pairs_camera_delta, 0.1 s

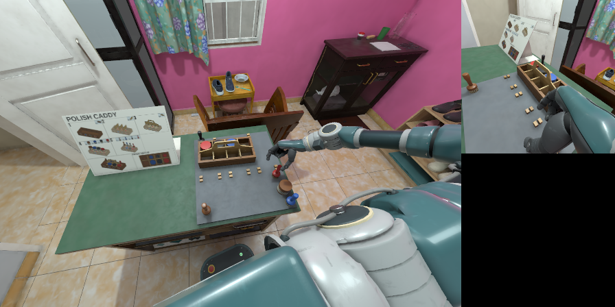R 188 39 642, -37 79 50, -72 -58 38, 37, tips 15 11 124, 15 82 125, 6 44 74, -10 40 66, -21 39 59. Base. Head -22 55. Camera 702, 0 -57 -82

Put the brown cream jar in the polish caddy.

position x=+24 y=+31 z=+0 rotation rx=-0.1 ry=+1.1 rz=+1.7 grip=+1 thumb thumb_x=+0 thumb_y=+0 thumb_z=+0 index index_x=+0 index_y=+0 index_z=+0 middle middle_x=+0 middle_y=+0 middle_z=+0 ring ring_x=+0 ring_y=+0 ring_z=+0 little little_x=+1 little_y=-1 little_z=-1 | base forward=+0 left=+0 turn_left=+0.0 | head pan=+0.1 tilt=+0.0
